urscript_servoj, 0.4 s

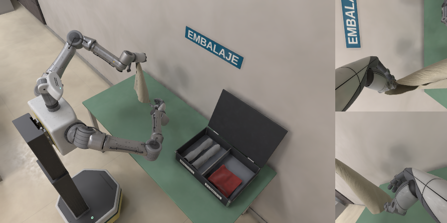R joints 53 54 -62 95 119 -10 30, 715 -90 220, -8 95 -31, 100 8 0, 38, tips 14 24 134, 25 78 135, 7 78 135, -12 78 131. L joints 121 42 -110 100 60 -72 45, 759 106 491, 35 68 -64, -88 48 3, 0, tips 18 -46 135, 24 -56 136, 7 -53 136, -11 -51 132. Torso joints 792. Base. Camera -143 -1110 1603, 47 47 -75, 72 -69 2
servoj([0.9165, 0.9421, -1.0821, 1.6557, 2.0811, -0.1668, 0.5307]) # right
rq_move(162) # right
set_thumb([0.014, 0.024, 0.134]) # right
set_index([0.025, 0.078, 0.135]) # right
set_middle([0.007, 0.078, 0.135]) # right
set_ring([-0.012, 0.078, 0.131]) # right
servoj([2.1045, 0.7314, -1.9227, 1.7455, 1.0555, -1.2487, 0.7874]) # left
rq_move(255) # left
set_thumb([0.018, -0.046, 0.135]) # left
set_index([0.024, -0.056, 0.136]) # left
set_middle([0.007, -0.053, 0.136]) # left
set_ring([-0.011, -0.051, 0.132]) # left
set_torso([0.792])
set_base([0.000, 0.000, 0.0000])

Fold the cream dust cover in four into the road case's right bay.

set_ring([-0.012, 0.079, 0.131]) # right
servoj([2.1203, 0.6537, -1.9071, 1.5947, 1.2938, -1.2805, 0.4628]) # left
rq_move(254) # left
set_thumb([0.021, -0.077, 0.120]) # left
set_index([0.021, -0.038, 0.128]) # left
set_middle([0.006, -0.042, 0.130]) # left
set_ring([-0.011, -0.052, 0.132]) # left
set_base([0.000, 0.000, -0.0003])
